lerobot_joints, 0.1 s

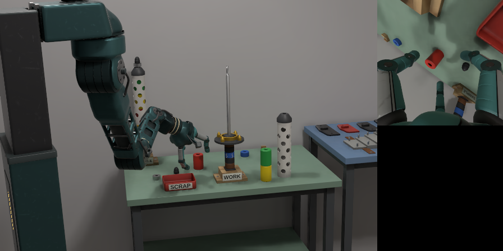R joints -56 29 78 -51 -67 -90, 494 439 75, 43 37 -82, -88 37 -29, 94, tips 0 -56 153, 48 28 153, -48 28 153. Torso joints 572. Base. Camera -251 -1392 721, 36 90 -26, 92 -38 -4
{"j1.pos": -56.2, "j2.pos": 28.8, "j3.pos": 77.6, "j4.pos": -51.1, "j5.pos": -67.1, "j6.pos": -90.4, "grip.pos": 64, "thumb_x.pos": 0.0, "thumb_y.pos": -56.0, "thumb_z.pos": 152.8, "index_x.pos": 47.8, "index_y.pos": 27.6, "index_z.pos": 152.6, "middle_x.pos": -47.7, "middle_y.pos": 27.6, "middle_z.pos": 152.8, "t1.pos": 571.6, "forward.pos": 0.0, "left.pos": 0.0, "turn_left.pos": 0.0}

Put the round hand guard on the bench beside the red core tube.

{"j1.pos": -55.2, "j2.pos": 26.2, "j3.pos": 87.4, "j4.pos": -46.7, "j5.pos": -70.2, "j6.pos": -99.2, "grip.pos": 85, "thumb_x.pos": 0.0, "thumb_y.pos": -73.0, "thumb_z.pos": 152.8, "index_x.pos": 62.8, "index_y.pos": 36.6, "index_z.pos": 152.6, "middle_x.pos": -63.2, "middle_y.pos": 36.6, "middle_z.pos": 152.8, "t1.pos": 571.6, "forward.pos": 0.0, "left.pos": 0.0, "turn_left.pos": 0.0}
